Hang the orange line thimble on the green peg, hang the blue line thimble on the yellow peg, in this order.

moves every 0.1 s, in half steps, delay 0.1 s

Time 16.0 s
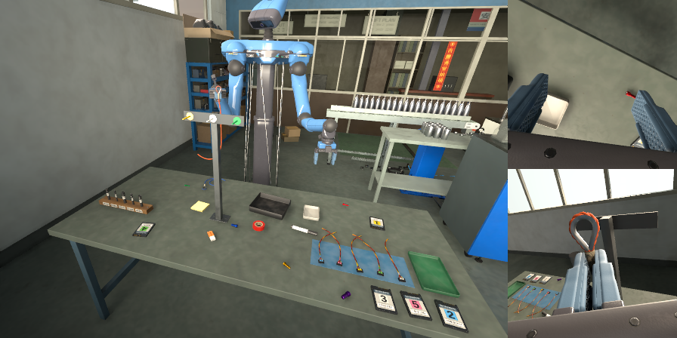C526 R454555580519500402402501481009e465615687 L609648574500600500600500499094e590601651

B503484493
B505473489
B506463485
B507455481
B508448478
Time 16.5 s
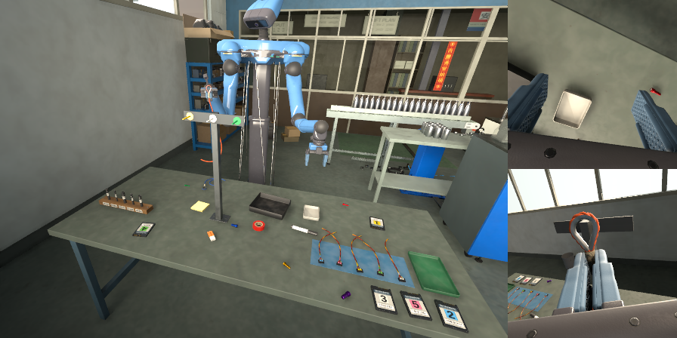C526 R432555581514500401401500486009e447615687 L586649568500600500600500494094e570601646

B509443476
B510440475
B510437473
B510436473
B510436473
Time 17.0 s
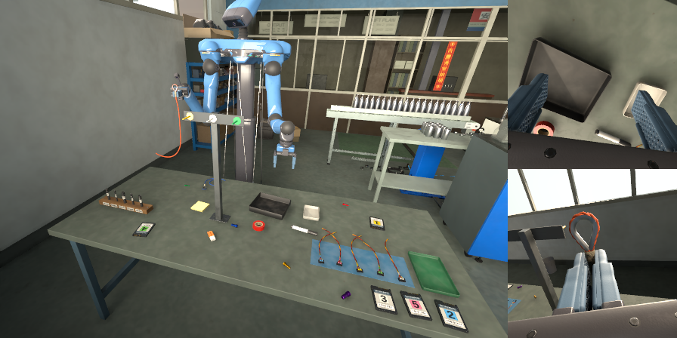C526 R385555586504500400400500496009e410615691 L537649558500600500599500485094e529601637

B510438473
B509441475
B508447478
B507454481
B506462484
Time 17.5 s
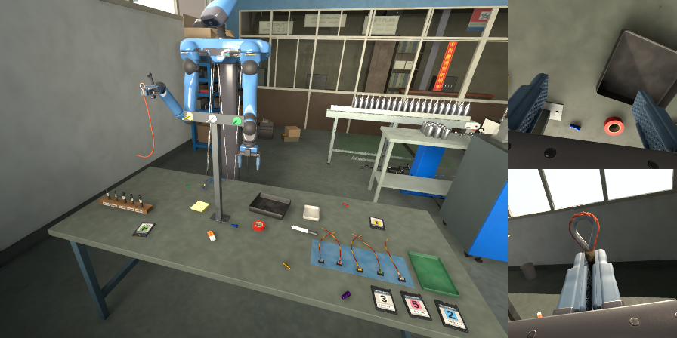C526 R340555596495500400400501505009e377615698 L490649554500600500597500476094e490601633

B505471487
B504481491
B502490496
hold
hold
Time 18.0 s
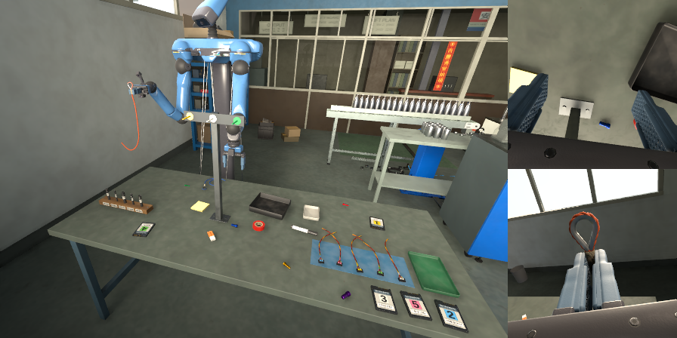C526 R328555600492500400400501508009e367615700 L476649554500600500596500473094e478601633

hold
hold
hold
hold
L488502505500512500460
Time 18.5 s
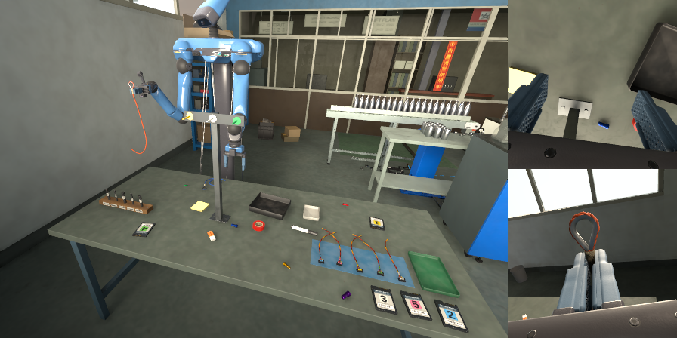C526 R329555600492500400400500508009e367615700 L477649554500600500596500473094e479601633

L480506512500524500460
L473508518500534500460
L467510521500542500466
L457512528500552500500
L450514528500558500500
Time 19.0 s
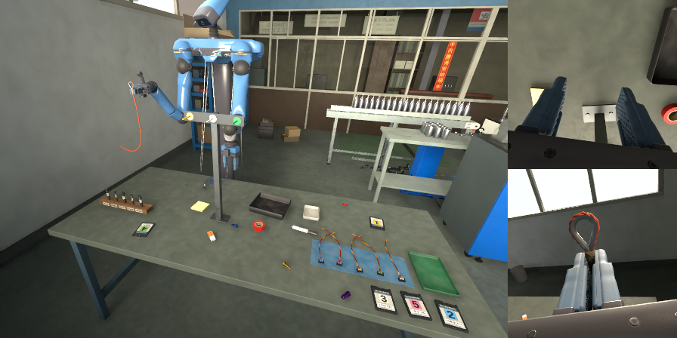C526 R329555600492500400400500508009e367615700 L468651559500600500581500441054e475604638

L447516529500562500500
L447516529500562500500
L448516532500562500500
L449514530500562500500
L451516531502562501500
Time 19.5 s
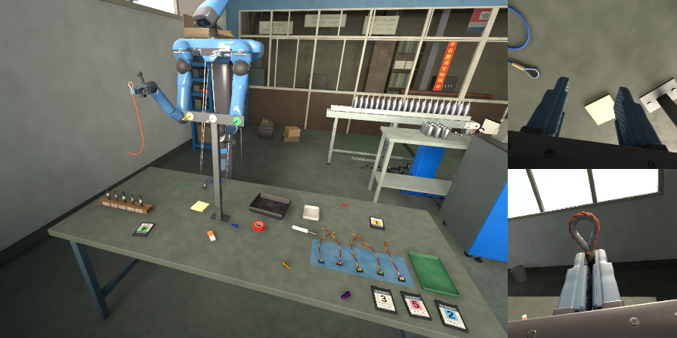C526 R329555600492500400400500508009e367615700 L454656567501600500533500406052e471607645

L449516530502562501500
L449518530500562500500
L449520530500562500500
L449520530499562502500
L452522529499562502500
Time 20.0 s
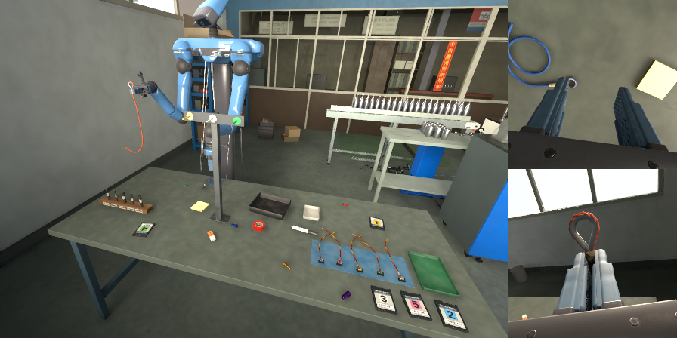C526 R329555600492500400400500508009e367615700 L439661575500600500474500404052e468609650

L452524529500560500500
L452526528500560500500
L455530527502562501500
L456534525502562501500
L459540524500562500500
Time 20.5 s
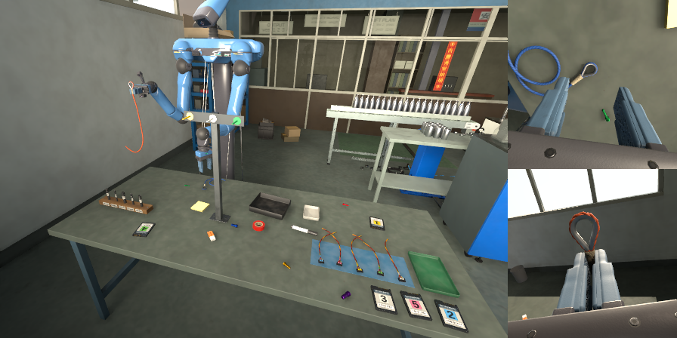C526 R329555600492500400400500508009e367615700 L427669583500600500424501435052e464610653

L465544520500560500500
L473542518499554502500
L478538512499548502500
L484534510500538500500
L487524507500528500500
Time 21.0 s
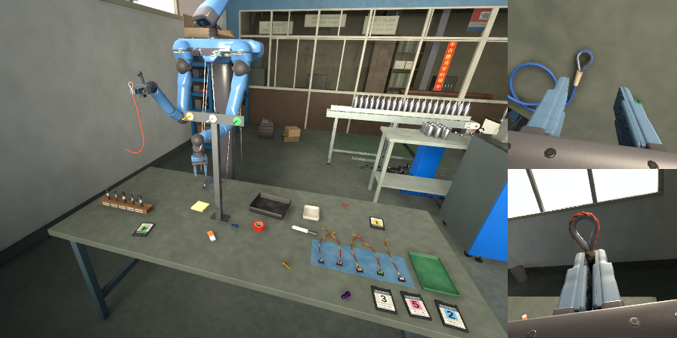C526 R329555600492500400400500508009e367615700 L419681587501600500402501479052e461609654

L494512504499516502500
hold
L502500501500500500500
hold
L502500501500500500480
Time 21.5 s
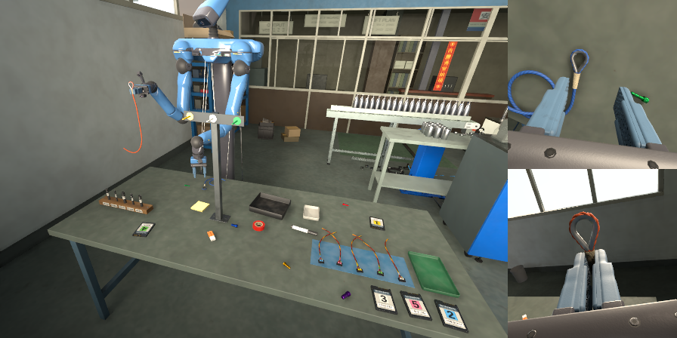C526 R329555600492500400400500508009e367615700 L418682588500600500401500486052e461609654

L504512509
L510526516
L513538522
L515546528
L515550528
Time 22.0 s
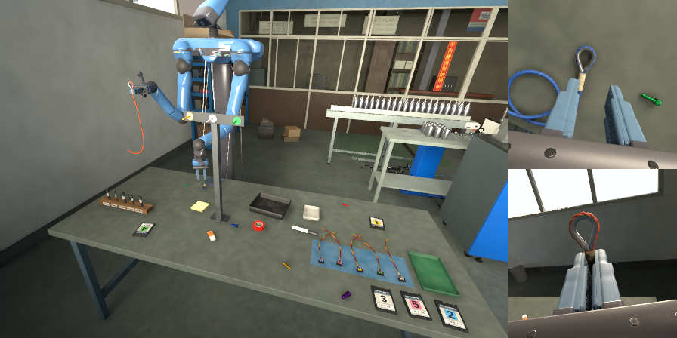C526 R329555600492500400400500508009e367615700 L421690593500600500401500486032e463611657

L512546520
L509542513
L505538507
L501530503
L500522500
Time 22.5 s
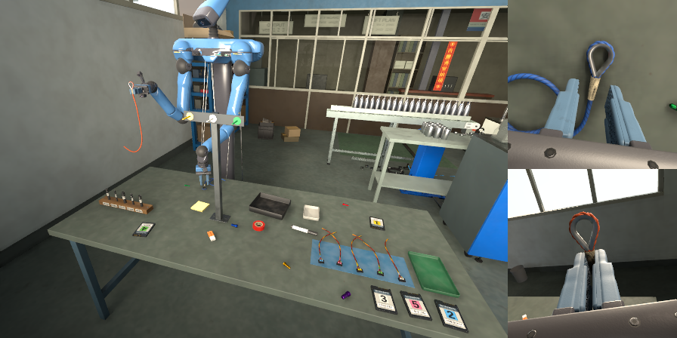C526 R329555600492500400400500508009e367615700 L423702596500600500401500486032e463611657

L500512500
hold
hold
L500498500500500500468
hold
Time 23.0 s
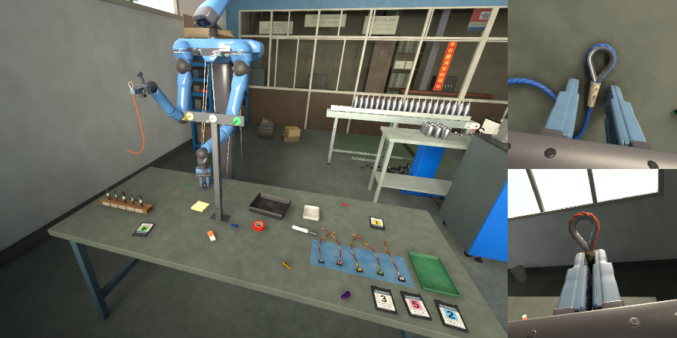C526 R329555600492500400400500508009e367615700 L423703596500600500401500486032e463610656

L500500500
hold
hold
hold
L500498500
L500480500
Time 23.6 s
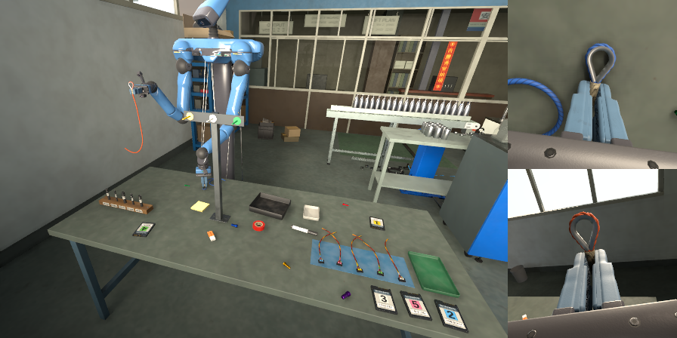C526 R329555600492500400400500508009e367615700 L423703596500600500401500486009e463610656

L500458500
L499434497489504504500
L499414493474506507500
L498396490462508510500
L496380487454510511500
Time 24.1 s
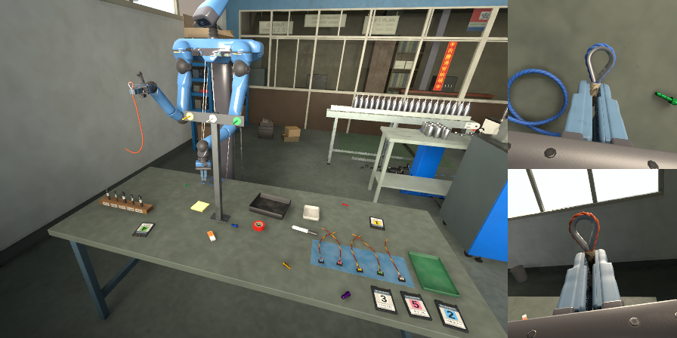C526 R329555600492500400400500508009e367615700 L423687594496599487401495489009e471614670

L496372485450510511500
L496370482448510510500
L496368482448510510500
L496366482446510509500
L497366483445508508500
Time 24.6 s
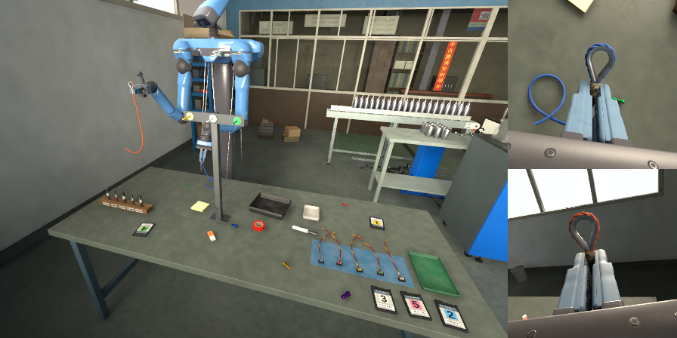C526 R329555600492500400400500508009e367615700 L422651590484581444401484504009e482616685

L497364483445508506500
L496362485445508506500
L496360487445506506500
L496360489445504506500
L496358489444504505500
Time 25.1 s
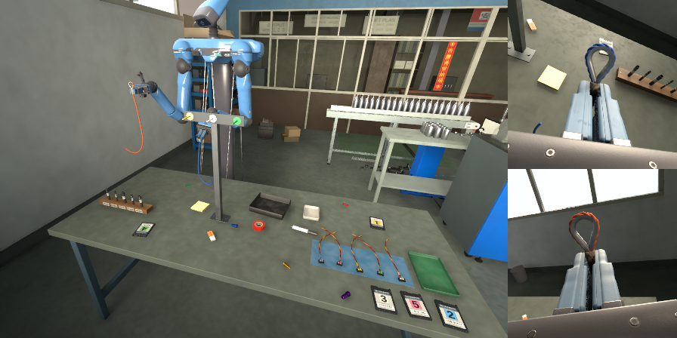C526 R329555600492500400400500508009e367615700 L421613587476543413403484519009e489615691

L499358488445504503500
L499360488446502504500
L498364486460502500500
L500370482476502495500
L500386473488500492500
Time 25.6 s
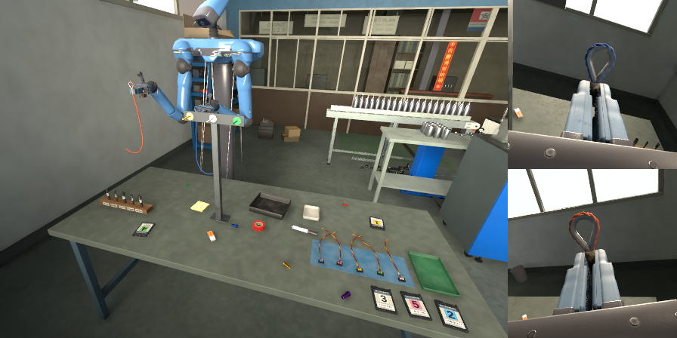C526 R329555600492500400400500508009e367615700 L421576583472503404404493527009e484615687

L500404464495500493500
L501428458496500494500
L504452457498500495500
L505474473
L503492490
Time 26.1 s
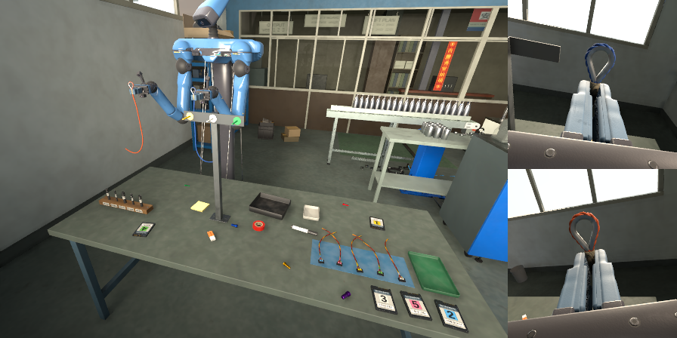C526 R329555600492500400400500508009e367615700 L421555573472500404404500528009e471615671

hold
L501498503
hold
B499500501
B498498503
